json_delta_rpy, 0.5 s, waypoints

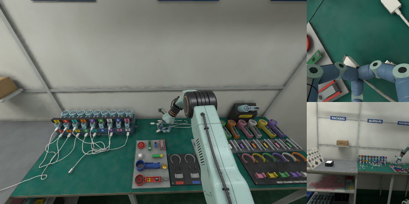R 549 -156 39, 8 52 -85, -12 -84 -52, 0, tips 0 -7 131, 7 4 132, -9 4 132. Base. Camera 50 169 731, 71 -38 -59, -47 -88 0

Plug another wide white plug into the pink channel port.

{"arm": {"position": {"x": 2.8, "y": -5.2, "z": 63.6}, "rotation": {"roll": -1.9, "pitch": -4.2, "yaw": -7.4}, "thumb": {"thumb_x": 0.0, "thumb_y": 3.5, "thumb_z": -3.1}, "index": {"index_x": -8.8, "index_y": -3.9, "index_z": -6.3}, "middle": {"middle_x": 8.0, "middle_y": -3.9, "middle_z": -6.1}}}
